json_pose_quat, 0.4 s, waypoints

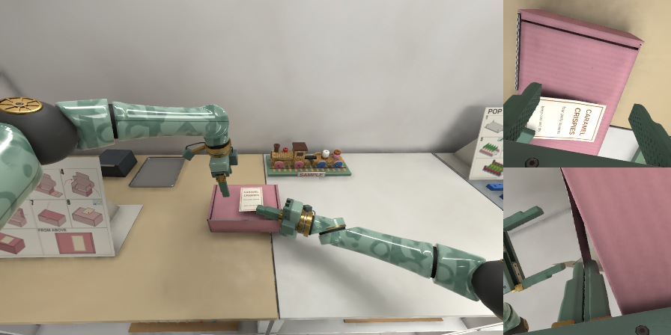R 503 -6 873, 35 94 -8, -18 -1 -98, 0. L 567 103 929, 2 -8 -100, 100 6 1, 90. Base. Head 3 41. Camera 164 4 1347, 75 4 -66, 5 -100 0
{"right": {"position": [0.503, -0.006, 0.873], "rotation": [0.677, -0.709, 0.188, -0.065], "gripper": 0.000}, "left": {"position": [0.567, 0.103, 0.929], "rotation": [0.032, 0.684, 0.729, -0.023], "gripper": 0.090}, "base": [0.000, 0.000, 0.000], "head": [0.052, 0.721]}

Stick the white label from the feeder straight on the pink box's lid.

{"right": {"position": [0.503, -0.006, 0.874]}, "left": {"position": [0.584, 0.056, 0.899], "rotation": [0.026, 0.687, 0.726, -0.019], "gripper": 0.033}}
